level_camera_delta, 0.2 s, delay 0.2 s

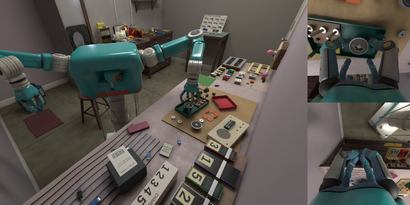R -561 421 520, 1 100 0, 99 -1 16, 5, tips 0 -9 124, 9 0 124, 0 9 123, -9 0 123. L 204 517 697, 0 100 -1, 5 0 -100, 64, tips 0 39 123, 39 0 123, 0 -39 123, -39 0 123. Base. Camera 598, -1 60 80, 100 2 0

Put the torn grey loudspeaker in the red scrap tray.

R500500500500500500499t500500500i500500500m500500499r500500500 L499531501500500500499t500500500i500500500m500500499r500500500 B500500500
